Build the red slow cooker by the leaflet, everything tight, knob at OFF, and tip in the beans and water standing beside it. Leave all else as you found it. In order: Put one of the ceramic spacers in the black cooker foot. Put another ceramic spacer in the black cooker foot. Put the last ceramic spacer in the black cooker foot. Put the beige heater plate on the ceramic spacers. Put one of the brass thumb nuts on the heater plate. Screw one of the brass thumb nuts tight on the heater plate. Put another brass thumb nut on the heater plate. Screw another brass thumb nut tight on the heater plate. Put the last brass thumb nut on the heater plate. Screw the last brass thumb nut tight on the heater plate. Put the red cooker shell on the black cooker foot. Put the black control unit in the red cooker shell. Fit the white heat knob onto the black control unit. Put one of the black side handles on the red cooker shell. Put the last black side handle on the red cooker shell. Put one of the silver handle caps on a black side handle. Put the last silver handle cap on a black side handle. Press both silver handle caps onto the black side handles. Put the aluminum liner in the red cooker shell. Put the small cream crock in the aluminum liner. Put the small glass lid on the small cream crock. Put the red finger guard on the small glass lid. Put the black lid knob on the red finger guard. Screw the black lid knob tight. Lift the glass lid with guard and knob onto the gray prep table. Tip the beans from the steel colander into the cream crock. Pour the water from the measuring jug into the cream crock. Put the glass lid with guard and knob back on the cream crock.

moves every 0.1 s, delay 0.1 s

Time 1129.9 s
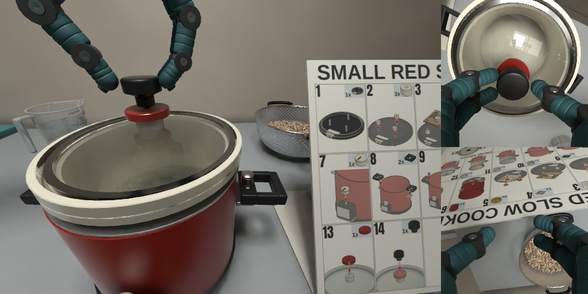C529 R585492315500600500400500504040t500471646i512528647m488528646e626447253 L479504294500600500408500460037t500527645i512474646m488473646e407456278 E496529

L501500499500463500500t500501500
L501500499500446501500i500499500
L501500500500441501500t500501500e501491500
L502500500500441500500
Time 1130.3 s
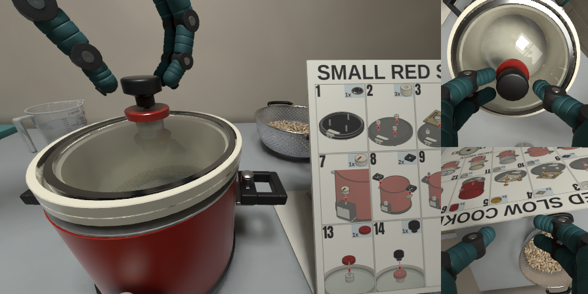C529 R585492315500600500400500504040t500471646i512528647m488528646e626447253 L479504293500600500436500423039t500528645i512473646m488472646e407455278 E496529

L501500500500440500500
L501499500500440500500
L501501501500439500500
L501501501500439500500e500490498
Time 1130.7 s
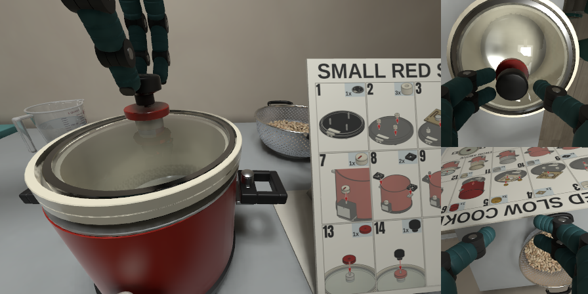C529 R585492315500600500400500504040t500471646i512528647m488528646e627447253 L480504293500600500518500402039t500529645i512472646m488472646e408452277 E496529

L500500501500440500500
L500499501501440500500
L500500501500440501500
L500500501500441501500
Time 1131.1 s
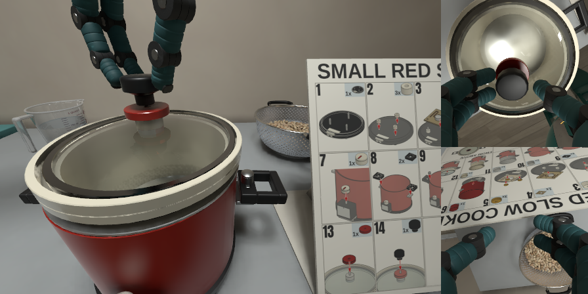C529 R585492315500600500400500504040t500471646i512528647m488528646e626447253 L480504294500600500588500453039t500529645i512472646m488472646e408448277 E496529

L500500501500441500500
L499500501501440500500e499489496
L498501501500440500500
L499500501500439500500
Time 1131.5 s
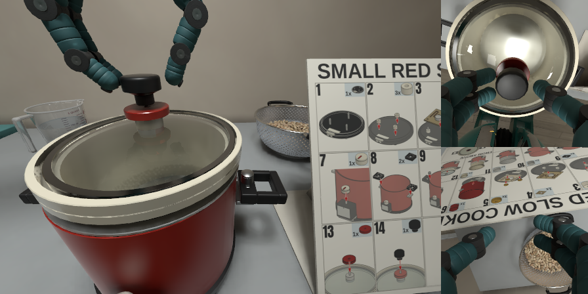C529 R585492315500600500400500504040t500471646i512528647m488528646e626447253 L480504294500600500593500537039t500529645i512472646m488472646e408445276 E496529

L499501500500440501500
L499500500500440501500
L499500499500440500500e500488496
L499500499500440500500
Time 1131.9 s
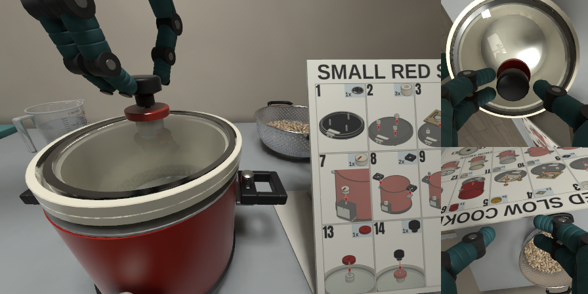C529 R585492315500600500400500504040t500471646i512528647m488528646e626447253 L479504295500600500519500598039t500529645i512472646m488472646e408440274 E496529

L499499499500439501500
L499499499500440501500
L499500500500440500500
L499500499501440500500t500496500i500505500m500505500
